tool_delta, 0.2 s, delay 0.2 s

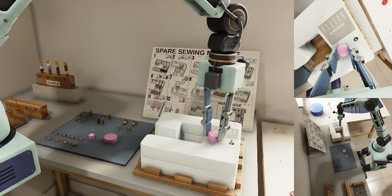R 174 321 570, -2 100 -2, 75 0 -67, 30. Base. Camera 449, -1 37 93, 100 2 0

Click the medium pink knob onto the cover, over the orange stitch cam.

R501500503501500500510 B500500500
